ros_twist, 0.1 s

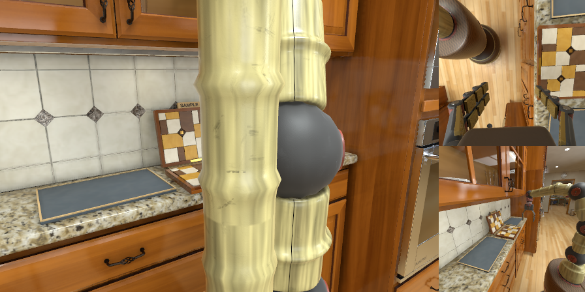R 301 -403 177, 0 0 -100, 94 -35 0, 105. Base. Camera -121 322 351, 61 -76 -23, -78 -63 -2

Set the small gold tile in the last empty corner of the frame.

finished: true
